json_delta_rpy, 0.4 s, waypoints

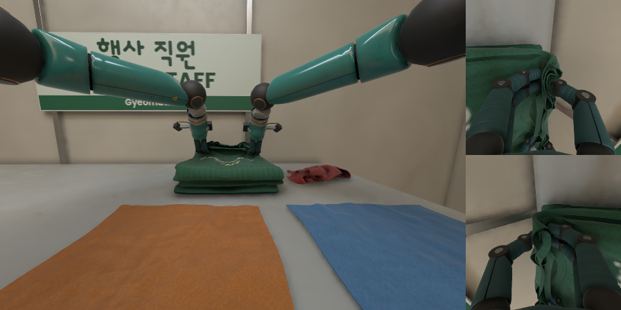R 805 -78 894, 74 3 -67, -67 -2 -74, 11, tips 0 -15 145, 12 13 146, -12 13 146. L 795 113 898, 75 3 -67, 67 2 75, 4, tips 0 11 144, 12 -10 145, -12 -11 146. Base. Head 0 9. Camera 187 0 957, 99 0 -15, 0 -100 0

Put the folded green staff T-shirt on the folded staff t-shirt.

{"right": {"position": {"x": 4.8, "y": 0.1, "z": 4.9}, "grip": 0.25, "thumb": {"thumb_x": 0.0, "thumb_y": -10.5, "thumb_z": 0.8}, "index": {"index_x": 0.0, "index_y": 11.2, "index_z": 0.9}, "middle": {"middle_x": 0.0, "middle_y": 11.3, "middle_z": 0.9}}, "left": {"position": {"x": 5.9, "y": 0.7, "z": 4.7}, "grip": 0.26, "thumb": {"thumb_x": 0.0, "thumb_y": 15.9, "thumb_z": 1.9}, "index": {"index_x": 0.0, "index_y": -14.1, "index_z": 1.7}, "middle": {"middle_x": 0.0, "middle_y": -14.1, "middle_z": 0.7}}, "base": {"forward": 0.1, "left": -0.1, "turn_left": 0.0}, "head": {"pan": -0.1, "tilt": 0.0}}
